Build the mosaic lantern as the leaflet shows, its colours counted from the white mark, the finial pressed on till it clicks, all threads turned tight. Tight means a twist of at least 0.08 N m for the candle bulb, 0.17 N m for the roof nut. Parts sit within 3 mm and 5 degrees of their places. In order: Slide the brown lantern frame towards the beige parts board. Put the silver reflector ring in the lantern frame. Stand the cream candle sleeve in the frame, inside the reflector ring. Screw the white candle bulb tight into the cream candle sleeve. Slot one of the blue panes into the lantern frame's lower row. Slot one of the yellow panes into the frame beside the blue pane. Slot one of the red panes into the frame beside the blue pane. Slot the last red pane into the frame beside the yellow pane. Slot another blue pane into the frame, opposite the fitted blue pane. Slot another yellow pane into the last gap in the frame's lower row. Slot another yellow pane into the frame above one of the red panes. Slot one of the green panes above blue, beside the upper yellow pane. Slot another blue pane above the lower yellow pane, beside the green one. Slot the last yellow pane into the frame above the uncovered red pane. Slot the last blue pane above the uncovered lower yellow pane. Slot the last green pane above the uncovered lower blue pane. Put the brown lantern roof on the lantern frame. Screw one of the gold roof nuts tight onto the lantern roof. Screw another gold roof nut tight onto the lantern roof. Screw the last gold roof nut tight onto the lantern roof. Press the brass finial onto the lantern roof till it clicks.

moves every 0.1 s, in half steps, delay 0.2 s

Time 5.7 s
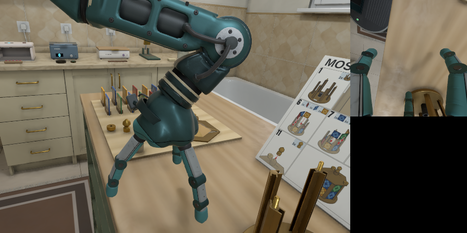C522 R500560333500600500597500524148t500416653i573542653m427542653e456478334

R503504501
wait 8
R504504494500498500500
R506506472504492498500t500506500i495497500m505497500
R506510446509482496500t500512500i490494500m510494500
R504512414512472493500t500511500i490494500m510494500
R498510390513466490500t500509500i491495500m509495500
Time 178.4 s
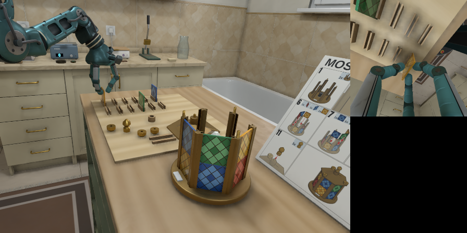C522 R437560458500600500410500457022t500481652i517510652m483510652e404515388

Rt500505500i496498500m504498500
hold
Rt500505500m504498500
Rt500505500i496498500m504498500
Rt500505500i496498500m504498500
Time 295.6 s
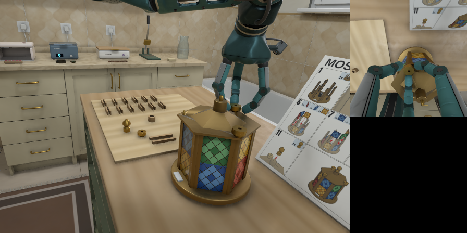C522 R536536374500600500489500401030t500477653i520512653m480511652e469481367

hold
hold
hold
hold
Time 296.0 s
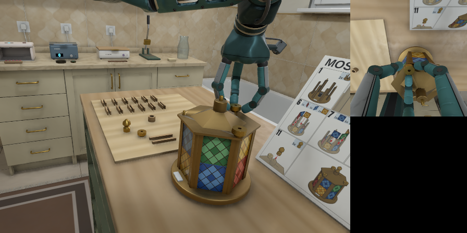C522 R536536374500600500489500401030t500477653i520512653m480511652e469481368

R501502497
hold
hold
hold
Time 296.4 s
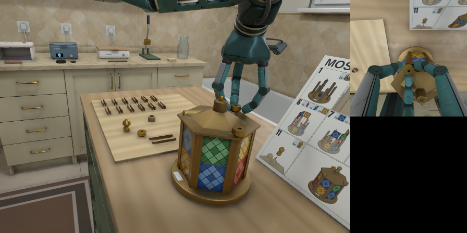C522 R536536373500600500489500401030t500477653i520512653m480511652e469481367

R502504499500502500500t500506499i495497499m503498500
R502506499m504498500
R500506500500502500500t500506500i495497500
R500504500500502500500t500499500i496498500m499500500
R500504500500504500500t500505498i494497497m506497497
Rt500515492i482490489m518490490
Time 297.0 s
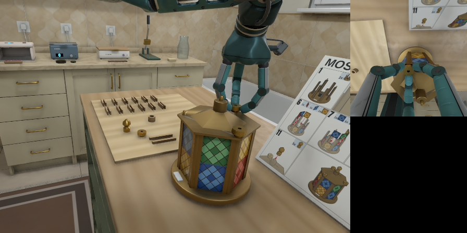C522 R536536373500600500488500401022t500481653i516509653m483510652e469481367

R500504500500504500500t500520490i478487485m523487486
R500502500500506500500
R500502500500516500500t500519490i478487485m522487486
R500502500500528500500t500522488i475486483m525485484
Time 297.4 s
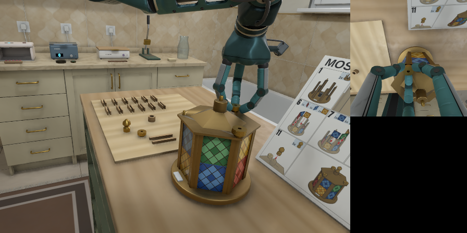C522 R536537373500600500485500401018t500482652i514508651m485509651e468482367

R500502500500534500500t500524486i473484480m527484481
R503502501500536500500t500525485i472483478m528483479
R503502501500538500500
R501502502500538500500m528483479
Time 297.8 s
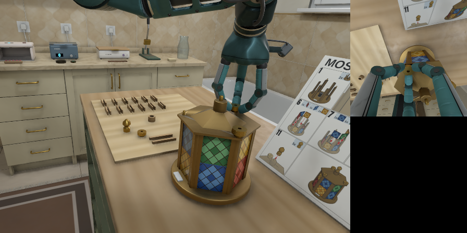C522 R536537373500600500466500406017t500482652i514508651m485509651e465486368

R503502501499536498500
R503502501499536498500
R502500499500538500500
R502502499500538500500
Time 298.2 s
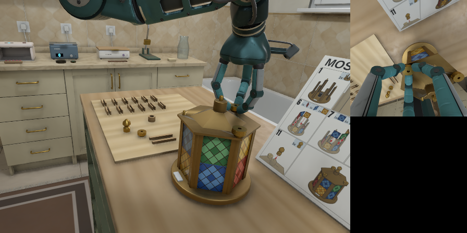C522 R536537373500600500443500418017t500483651i514508651m485509651e461490370

R502502499498538501500
R502502499497536499500
R501502497500536500500
R500500496500538500500
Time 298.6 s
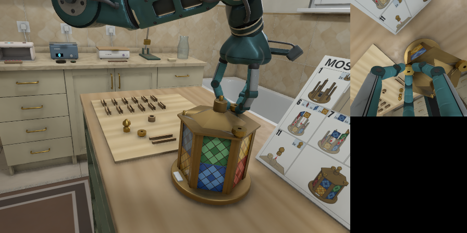C522 R536537374500600500424500435017t500484651i515509651m485508651e458493372

R500500496500538500500
R500502496499536498500
R498502496499524498500t500522487i469482477
hold
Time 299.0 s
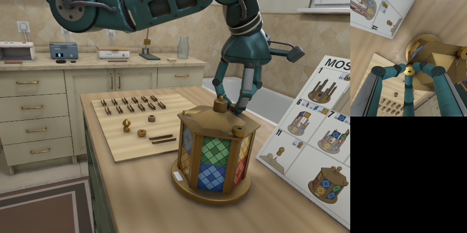C522 R537537374500600500410500456017t500485651i516509652m485508651e456495373

hold
R498502496501506502500
R497502499501512502500
R497502499
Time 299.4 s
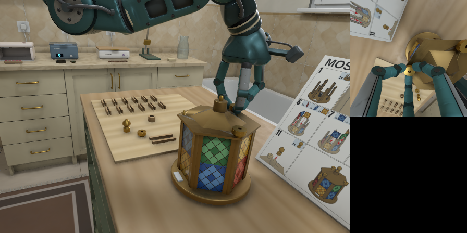C522 R537537373501600500407501463017t500485651i515508651m484509651e456496374

hold
R496502502
hold
Rt500516491i478487485m524486485
R496500502t500506497i492495496m509495496
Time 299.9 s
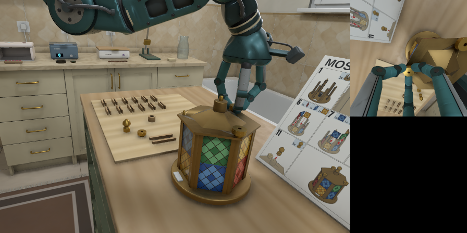C522 R537537373500600501405501468017t500485651i514508651m483510651e456496374

Rt500499500i501500500m500500501
Rt500499500m499500500
Rt500499500i501501500m499501500
Rt500499499i501501499m498501499
Rt500498499i502501499m498501499
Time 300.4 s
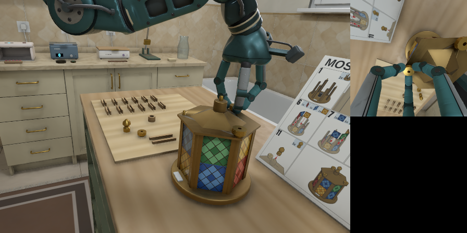C522 R537536373500600500405500468022t500482651i516509652m482511652e456496374

hold
Rm500500501
R500500500m501500500
hold
hold
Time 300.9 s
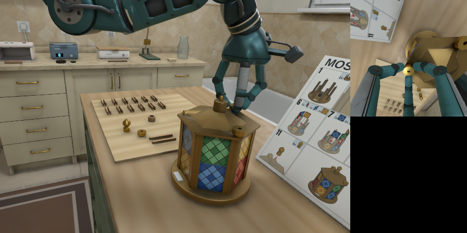C522 R536536373500600500405500468025t500480650i518510651m480511652e456496374

hold
R500502500498460501500
R500502500498420501500t500499501i502501501m499500501
R502502499500398500500t500498501
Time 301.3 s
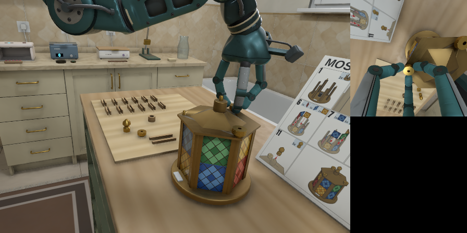C522 R536536373500600500409500459025t500480650i518510651m481511651e456495373

R501502497502396499500
R502500499502396499500t500498501i502501501m499500500
R502500499502404499500t500498501
R501500502502440499500t500498501
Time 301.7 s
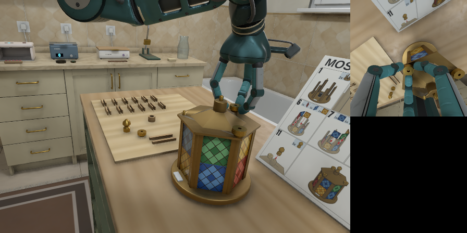C522 R536536373500600500459500409028t500478652i519511652m480511652e464487369

R501502502500476500500
hold
Rm499500500
Rt500503500i498499500m501499500
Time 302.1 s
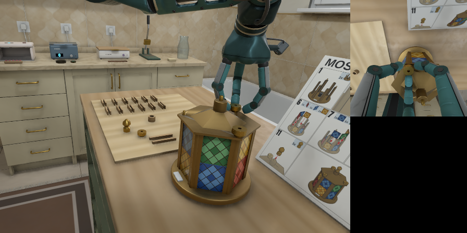C522 R536536373500600500486500401030t500476652i520512652m480512652e469482368

R502504499500502500500t500505500i496498500m503498500
R502506499t500505500
R500506500500504500500t500505500i496498500m503498500
Rt500500499i496498500m504498500
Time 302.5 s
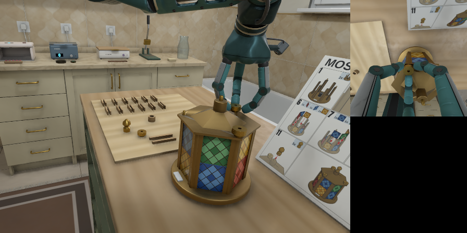C522 R536536373500600500485500401024t500480653i518510652m482511652e469482368

R500504500500504500500t500499500i496498500m499500500
Rt500505498i495497497m505497498
R502504499500502500500t500516493i483490489m517490490
R500504500500504500500t500521490i477487484m523487486
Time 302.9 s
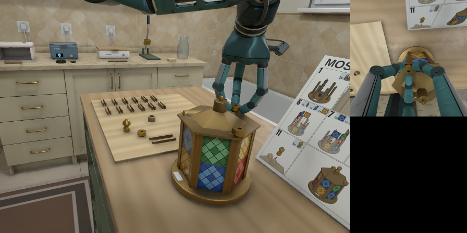C522 R536537373500600500482500402022t500481652i515509653m483510652e468482368

R500502500500514500500
R502500499500526500500t500518491i478487486
R501502497500530500500t500519490i476486485m522487486
R501502497500532500500t500522488i474485482m526486483
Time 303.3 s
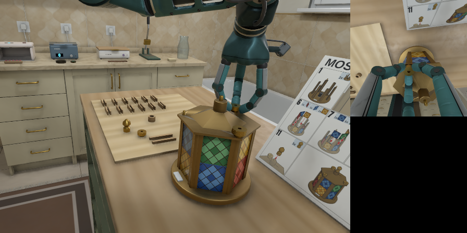C522 R536537374500600500473500404018t500483652i514508652m484509651e467484368

R499502498500532500500t500524486i471484479m528484480
R499502498500532500500t500525486i471483478m530483478
R497502499500532500500t500524486m531483477
R496500502500530500500i472485479m531483478
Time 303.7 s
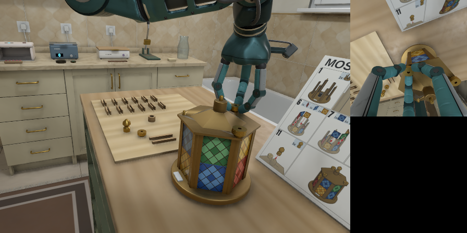C522 R537537373500600500453500412016t500484651i513507651m483510652e464488369

R496500502500520500500
hold
hold
R496502502500508500500i473486479
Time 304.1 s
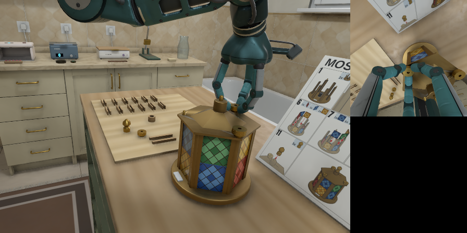C522 R537537373500600500441500419016t500485651i512507651m483510652e462490370

R496502502500512500500i473486480m532483477
R496502502500510500500i472486480m532483477
Ri472486480m532483477
Ri472487480m532483477
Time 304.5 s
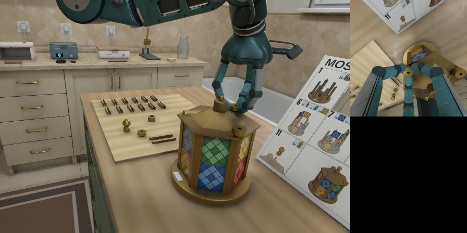C522 R537537373500600500437500422016t500485651i512507651m483510652e461491370

Ri472487480m532483477
Rt500518490i478490486m525486484
R496500502t500506497i492496496m509495496
Rt500499500i501500500m500500501
Rt500499500m499500500
Rt500498500i501501500m499501500
Rt500498499i501500499m498501499
R498502501t500497499i502501499m497502499
